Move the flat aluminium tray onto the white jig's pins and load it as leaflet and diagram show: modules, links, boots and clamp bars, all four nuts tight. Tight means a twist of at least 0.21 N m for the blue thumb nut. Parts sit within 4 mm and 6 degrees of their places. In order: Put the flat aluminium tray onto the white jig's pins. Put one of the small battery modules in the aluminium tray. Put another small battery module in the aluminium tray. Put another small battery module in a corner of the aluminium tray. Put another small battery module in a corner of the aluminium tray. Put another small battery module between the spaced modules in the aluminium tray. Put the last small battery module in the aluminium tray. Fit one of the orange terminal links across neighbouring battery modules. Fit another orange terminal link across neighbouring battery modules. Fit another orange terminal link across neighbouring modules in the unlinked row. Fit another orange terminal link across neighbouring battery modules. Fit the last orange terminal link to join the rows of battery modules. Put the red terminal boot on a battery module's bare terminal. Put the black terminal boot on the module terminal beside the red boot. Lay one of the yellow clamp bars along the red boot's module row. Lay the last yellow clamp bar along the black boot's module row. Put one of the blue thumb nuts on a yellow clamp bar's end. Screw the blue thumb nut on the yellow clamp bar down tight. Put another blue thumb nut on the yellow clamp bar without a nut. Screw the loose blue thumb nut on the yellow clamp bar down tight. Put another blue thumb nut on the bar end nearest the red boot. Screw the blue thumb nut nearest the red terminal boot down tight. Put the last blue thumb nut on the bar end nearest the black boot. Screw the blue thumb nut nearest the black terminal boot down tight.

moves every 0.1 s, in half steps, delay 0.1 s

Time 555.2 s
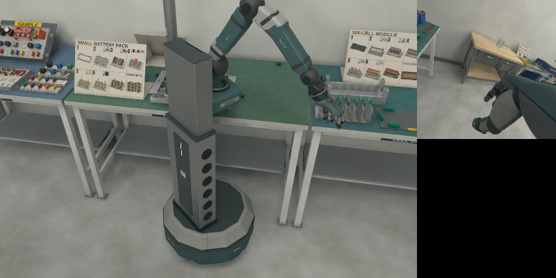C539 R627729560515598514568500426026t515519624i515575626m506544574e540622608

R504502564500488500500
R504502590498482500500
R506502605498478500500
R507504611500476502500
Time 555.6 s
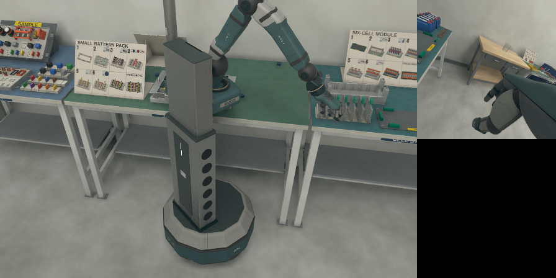C539 R627730575513598514575499434026t515519624i515575626m506544574e539620612

R507504615500476502500
R505504617500474502500
R503504616500474500500
R495504616500474500500
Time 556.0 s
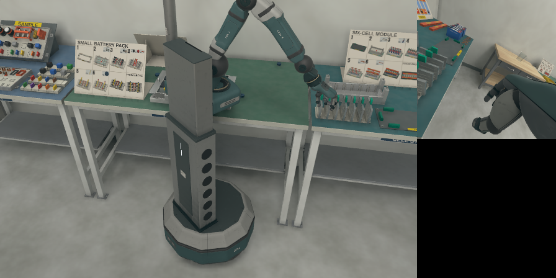C539 R628731599510598515586500449026t515519624i515575626m506544574e537618620

R485504615500474500500
R475504615500474502500
R471504614500474502500
R467506614500474500500
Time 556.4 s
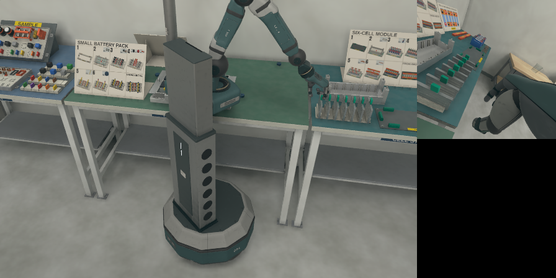C539 R623732625505599516595500469026t515519624i515575626m506544574e532615628

R465504612500472500500
R461504612500472500500
R457504612500470500500
R451506607500470502500
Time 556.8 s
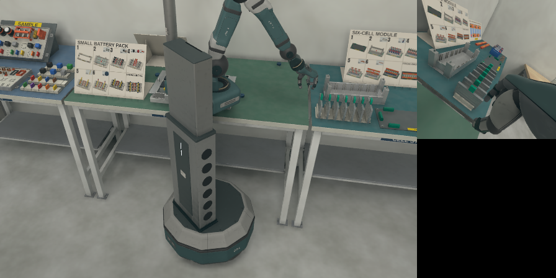C539 R614733647502599516599499490026t515519624i515575626m506544574e528614633

R445506605500470502500
R439504604500470500500
R438504602500468500500
R436506602500468500500
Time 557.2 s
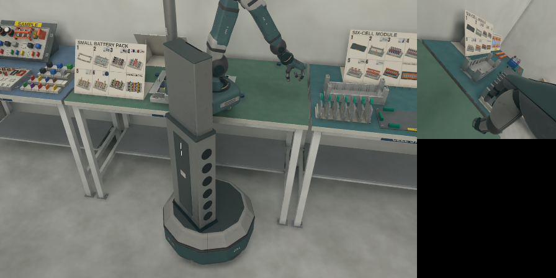C539 R602734668499599514599499513026t515519624i515575626m506544574e523613636

R436506600500468500500
R434506600500466500500
R432504600500466500500
R430506598500466502500
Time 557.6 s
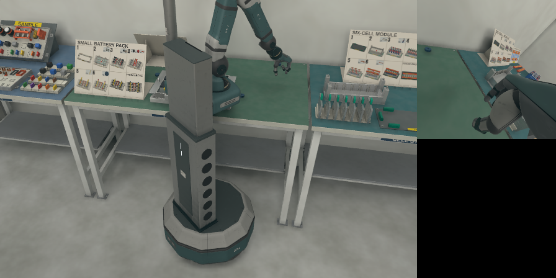C539 R588735687496599513593499537026t515519624i515575626m506544574e521613640

R426506596500466502500
R422506593500466500500
R416506589500466500500
R411506583500466500500
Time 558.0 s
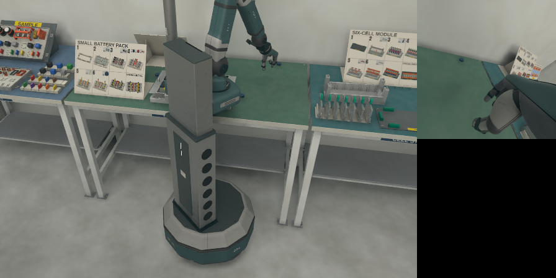C539 R573737706493599510581500559026t515519624i515575626m506544574e519613644

R405504576500466500500
R401504570500466500500
R400504568500466500500
R398506566500466500500
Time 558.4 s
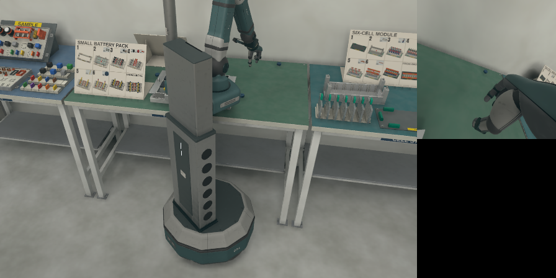C539 R553738720492599507563500577026t515519624i515575626m506544574e516614648

R396506564500466500500
R396504562502466500500
R394504560502468500500
R392506557500468500500
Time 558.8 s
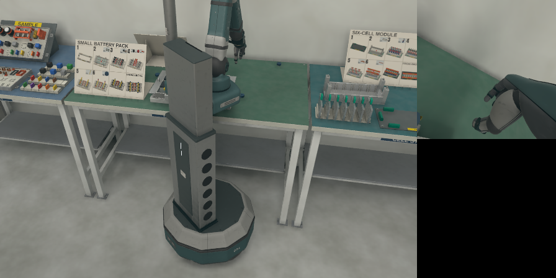C539 R533739732491600504542500591026t515519624i515575626m506544574e513615654

R392506555500468500500
R390504553500470500500
R389504547500470500500
R387504539500470500500
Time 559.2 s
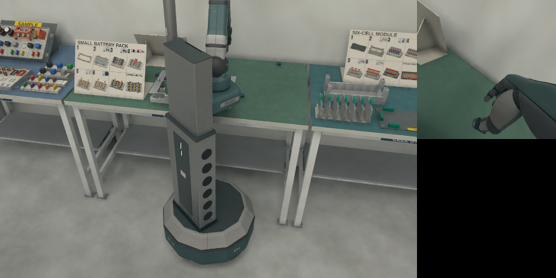C539 R511740743492600501520500598026t515519624i515575626m506544574e508617661

R384504533502472500500
R384504531502472500500
R384504529500472500500
R382504525500474500500
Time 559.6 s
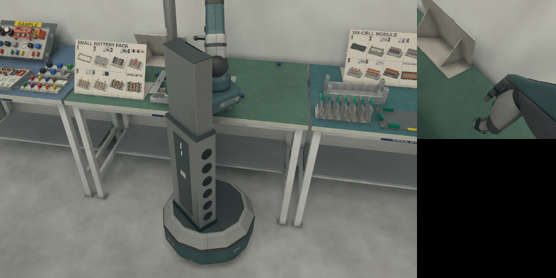C539 R488741750493600500499500600026t515519624i515575626m506544574e501619667

R382506521500474500500
R383504513502474500500
R381504505502474500500
R380504495500474500500
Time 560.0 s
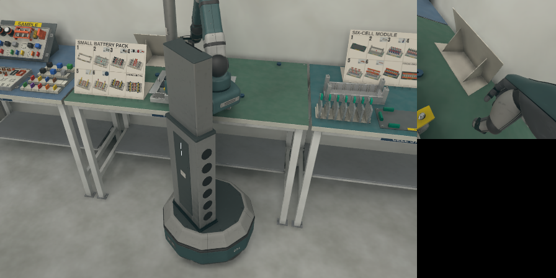C539 R467742753494600499482500598026t515519624i515575626m506544574e495622671

R381504487500474500500
R383504483502476500500
R385504481502476500500
R383504481500476500500
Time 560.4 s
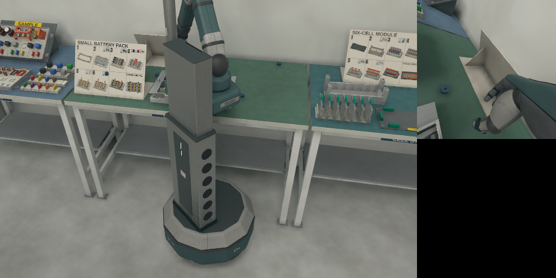C539 R440743750495600498461500592026t515519624i515575626m506544574e484626673

R387510483500478500500
R411538486500484500500
R437566488500488502500
R466570494
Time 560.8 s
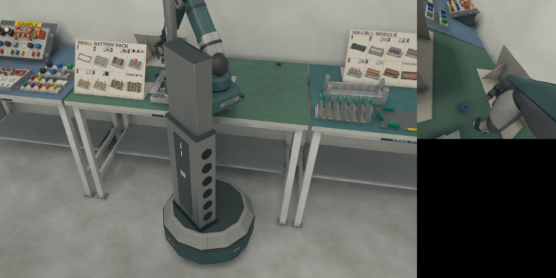C539 R422749747496600497450501587026t515519624i515575626m506544574e476630675

R488558497
R498532498
hold
R500500498
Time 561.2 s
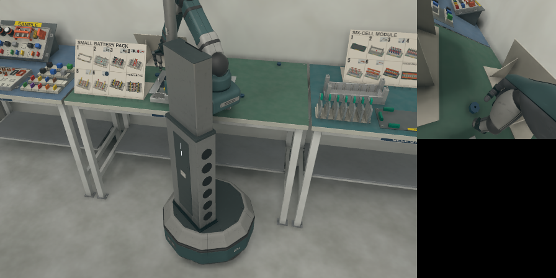C539 R419759747495600497449500586026t515519624i515575626m506544574e470637681

hold
R498502502
R493518510
R487536517
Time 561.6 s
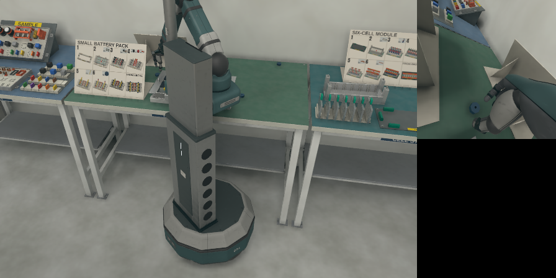C539 R419760747495600497449500586026t515519624i515575626m506544574e470637681

R485546521
R487548517
R493542510
R500534504
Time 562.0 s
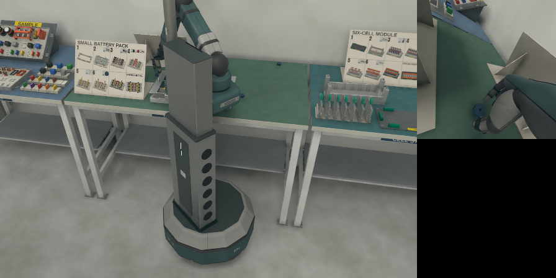C539 R416771751496600497449501586026t515519624i515575626m506544574e466647687

R502520500
hold
hold
R500498500t500506500i500494500
Rt500511500
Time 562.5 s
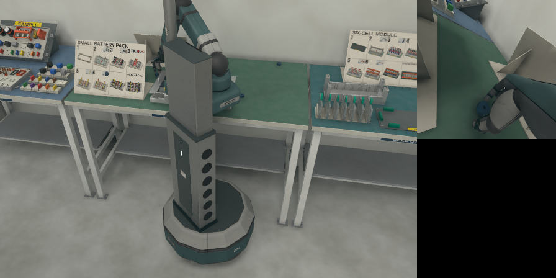C539 R416773751495600497449500586026t515519624i515575626m506544574e465648688

Ri500493500
Rt500504500i500493500
Ri500496499
Rt501505498i501492498m500500499
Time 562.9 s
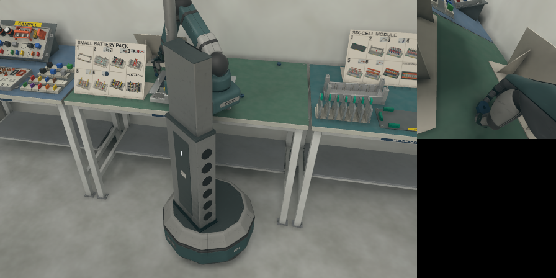C539 R416773751495600497449500586014t515527625i515568626m506544574e465648688

Rt502512497i502489497m500500497
Rt502514496i502489497
Rt501513497i502488497m500500497
Ri501488497m500500497
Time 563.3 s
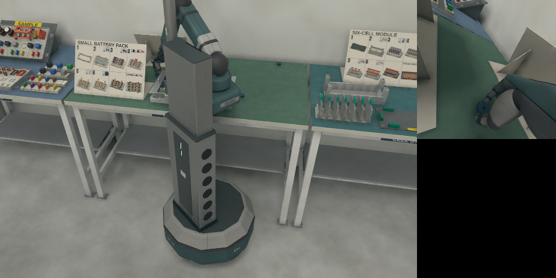C539 R416773751495600497449500586012t515528624i516566625m506544572e465648688

Rm500500497
R500494500m500500497
R500468500
R502436498m500500497
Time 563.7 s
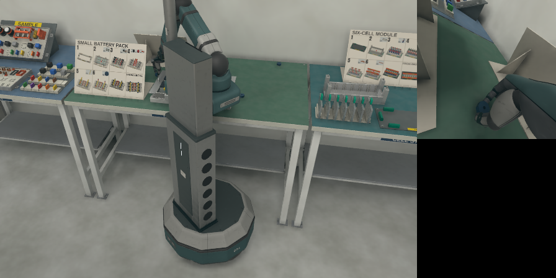C539 R416773751495600497449500586011t515529624i515566625m506544568e465648688

R510410495500500500500
R523402489500502500500
R550414477500506500500t501511497i502489497m500500497
R574434465500508500500
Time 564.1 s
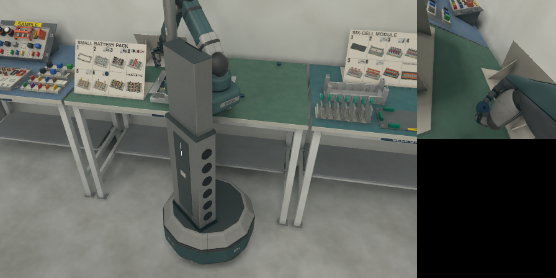C539 R419753749495600498450499587011t515529624i515566625m506544565e474633678

R587450459498510500500
R593458458498512498500
R595462456498512498500
R591466460498514500500
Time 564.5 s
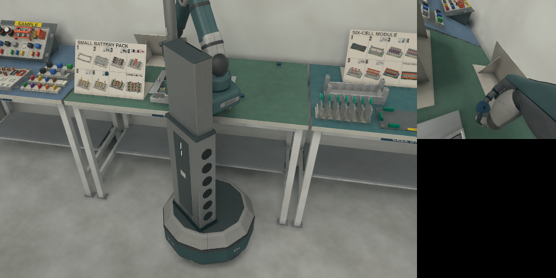C539 R436743742495600498456499590011t515529624i515566625m506544563e483624669

R574474469500512500500
R554482477500508498500
R529490488498504498500
hold
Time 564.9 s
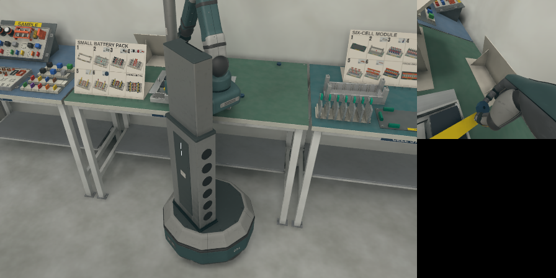C539 R452737734494600499464499593011t515529624i515566625m506544563e492617658

hold
R502500502
hold
hold
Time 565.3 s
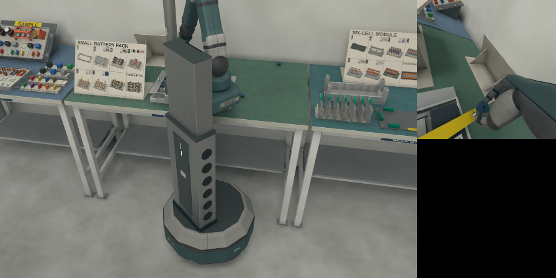C539 R453737734495600498465500594011t515529624i515566625m506544563e493617658

R500506498
R502512498
R502514498
R500514500
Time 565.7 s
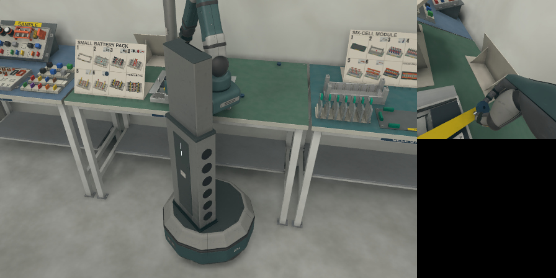C539 R453739734495600498465500594011t515529624i515566625m506544563e492617659

R500512500
R500512500
R500516500
R500518500
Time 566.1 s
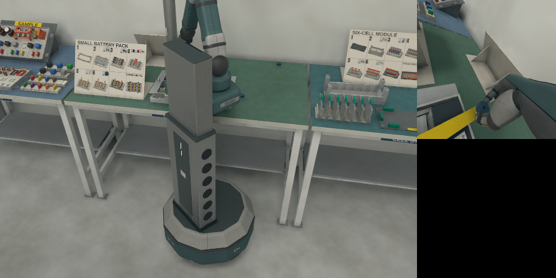C539 R453742734495600498465500594011t515529624i515566625m506544563e491618661

R500512500
Rt500512497i501488497m500501500
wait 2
Rt500507499i501494499
Rt501500500i501500500m500499500
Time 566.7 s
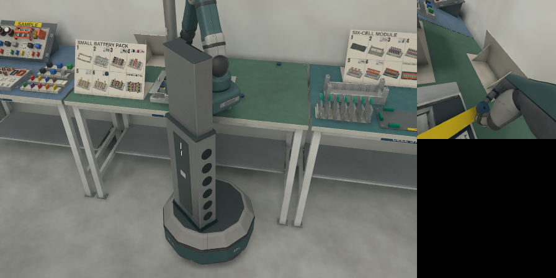C539 R453743734495600498465500594013t515527624i515567625m507545563e490619663

Rt500498500i500502500
Rt500496500i500504500
Rt500492500i500507500m500500503
Rt500492500m500499506
Rt500495500m500500507
Rm500500506
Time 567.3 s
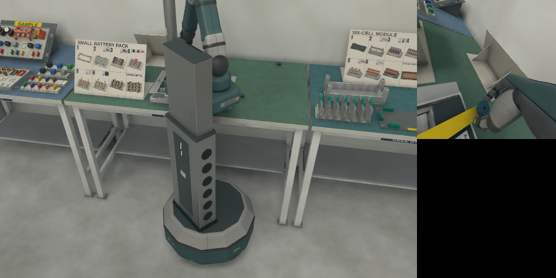C539 R453744734495600498465500594024t515520624i515574625m507543567e490619663

Rm500500505
Rm500500504
R502498496496500498500
R505494490490502495500
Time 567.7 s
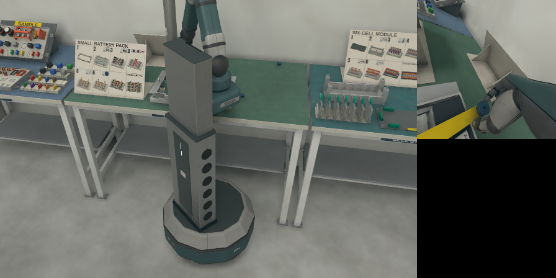C539 R453744734495600498465500594025t515519624i515574625m507543573e490619663

R511494489488502495500
R519496491494504498500
R523498491498504500500
R523500487500504500500i500497500
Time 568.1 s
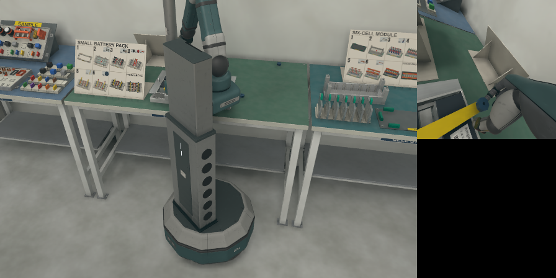C539 R455743732497600492466507594026t515519624i515577626m506544574e491618661

R521502483i500495500
R515502477i500493499
R506500472i500492499
R496500470498496500500i501491499
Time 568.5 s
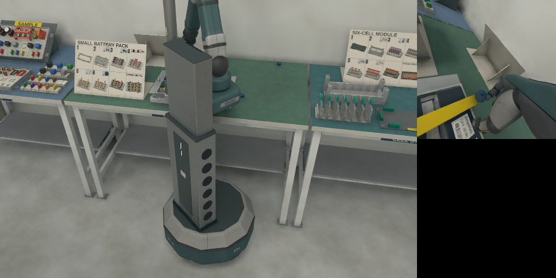C539 R459743728497600492468506595027t515519624i514579626m506544574e493617658

R486500475500494500500i502492499
R475500482500492500500
R467500490500492500500i502497500
R466502502500492500500i501502501
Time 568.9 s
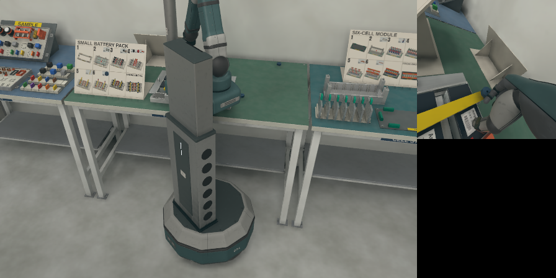C539 R458743724497600492466507594022t515519624i515568624m507544574e493616657

R473502514i501505501
R479502521i500508502
R486502525i499511502
R498502528500502500500i498514502
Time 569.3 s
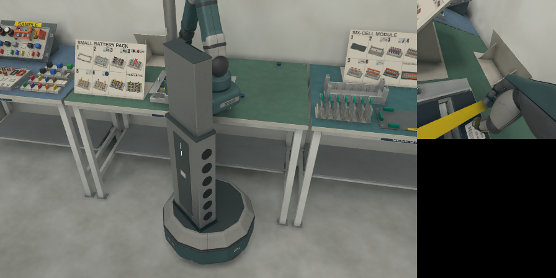C539 R452743725498600492462507592019t515519624i517564624m507544574e491617659

R508502527500504500500i498515502
R519502523500506500500i498514501
R525502516500506500500i497508500
R526500506500506500500i497502500
